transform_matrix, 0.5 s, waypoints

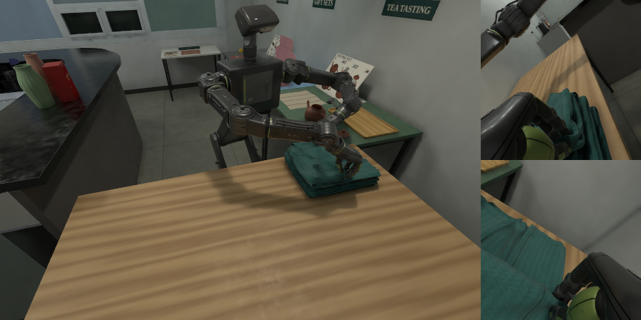R 585 125 911, 3 9 -100, 38 92 10, 2, tips 13 34 125, 20 51 126, 4 51 126, -13 47 122, -28 49 110. L 367 175 911, 0 -29 -96, 1 96 -29, 1, tips 14 -39 124, 21 -56 125, 3 -54 126, -13 -49 122, -28 -50 109. Base. Camera 979 -520 1488, -70 33 -63, 45 89 -3
right matrix: -0.924 0.381 0.034 0.585 0.383 0.919 0.090 0.125 0.003 0.097 -0.995 0.911; gripper: 0.002; thumb: 0.013 0.034 0.125; index: 0.020 0.051 0.126; middle: 0.004 0.051 0.126; ring: -0.013 0.047 0.122; little: -0.028 0.049 0.110
left matrix: -1.000 0.009 0.002 0.367 0.008 0.957 -0.290 0.175 -0.005 -0.290 -0.957 0.911; gripper: 0.001; thumb: 0.014 -0.039 0.124; index: 0.021 -0.056 0.125; middle: 0.003 -0.054 0.126; ring: -0.013 -0.049 0.122; little: -0.028 -0.050 0.109
base: 0.000 0.000 0.000

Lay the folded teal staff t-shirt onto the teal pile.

right matrix: -0.924 0.381 0.036 0.584 0.382 0.920 0.087 0.127 0.000 0.094 -0.996 0.908; gripper: 0.000; thumb: 0.018 0.063 0.113; index: 0.019 0.033 0.118; middle: 0.004 0.042 0.121; ring: -0.012 0.047 0.122
left matrix: -1.000 0.010 0.004 0.368 0.008 0.952 -0.305 0.176 -0.007 -0.305 -0.952 0.908; gripper: 0.000; thumb: 0.018 -0.063 0.113; index: 0.020 -0.044 0.120; middle: 0.005 -0.045 0.122; ring: -0.013 -0.049 0.121
